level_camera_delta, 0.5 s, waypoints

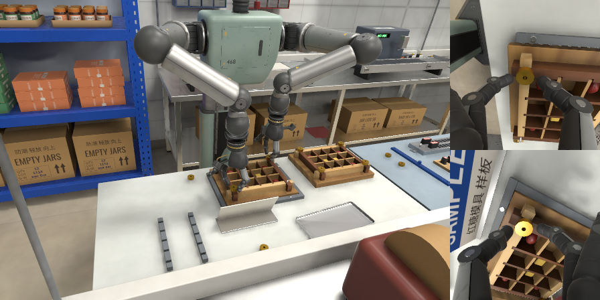R 58 633 852, 1 100 -1, -75 1 66, 33, tips 0 -26 145, 23 98 133, 0 24 147, -23 103 129. L 210 634 1069, -4 100 3, 29 4 -96, 33, tips 0 26 145, 23 -102 129, 0 -24 146, -23 -101 131. Base. Camera 713, 2 50 86, 100 -4 0

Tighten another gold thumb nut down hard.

R500500499500388500501t500500500i500505495m500500500r500500500 L500500500502369497501t500500500i500500500m500501500r500498498 B500499500
